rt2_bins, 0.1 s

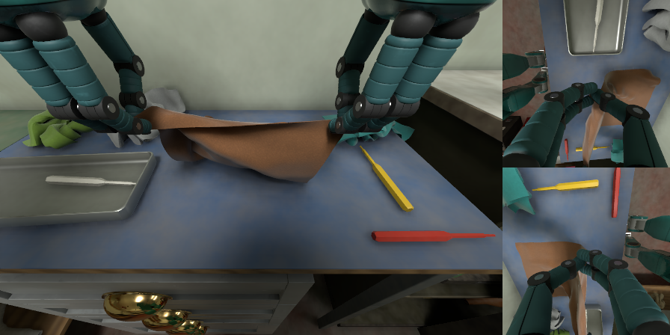R 359 -103 955, 9 0 -100, -100 -1 -9, 0, tips 0 -10 143, 12 -5 144, -12 -4 144. L 356 128 955, 9 -1 -100, 100 0 9, 0, tips 0 16 143, 12 8 142, -12 5 144. Base. Head 0 43. Camera 191 0 1049, 73 0 -68, 0 -100 0

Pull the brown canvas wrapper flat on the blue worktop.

0 135 128 135 128 120 128 255 128 128 128 128 128 128 128 128 128 135 128 135 128 120 128 255 128 128 128 128 128 128 128 128 128 128 128 128 128 128
